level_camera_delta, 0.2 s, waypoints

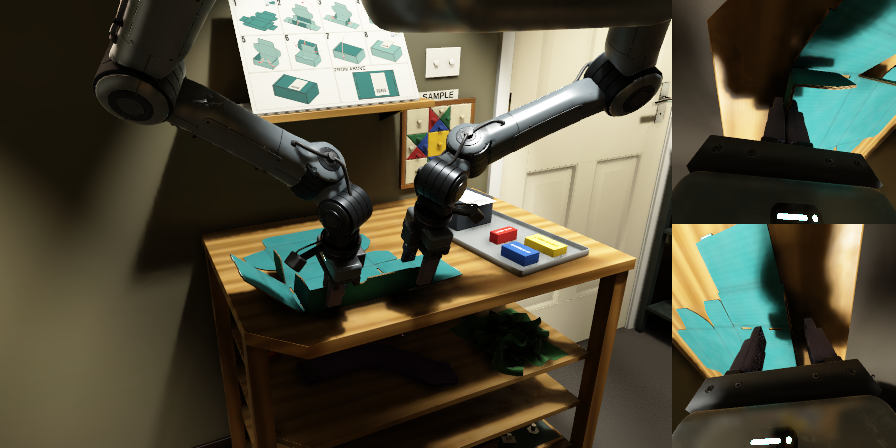R 147 451 892, -14 94 32, 36 35 -87, 55. L -21 470 818, -13 94 32, -36 -35 86, 7. Base. Camera 1308, -1 37 93, 100 3 0

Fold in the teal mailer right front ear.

R512495523499500499500 L500500500499500500493 B500500500
